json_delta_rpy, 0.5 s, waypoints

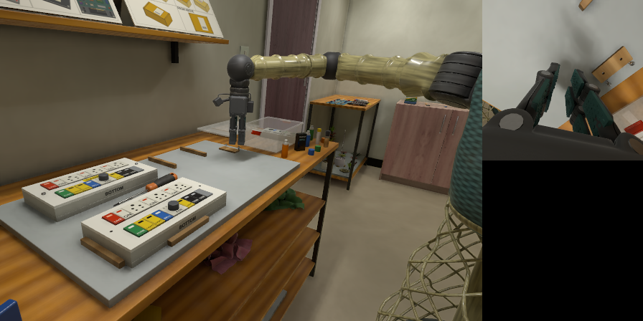R 596 -543 873, 0 0 -100, -33 -94 0, 22. Base. Camera 841 389 1138, -26 -91 -34, -97 25 5

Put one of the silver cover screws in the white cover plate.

{"arm": {"position": {"x": -45.6, "y": -80.2, "z": -27.1}, "rotation": {"roll": -0.4, "pitch": 0.5, "yaw": -15.3}}}
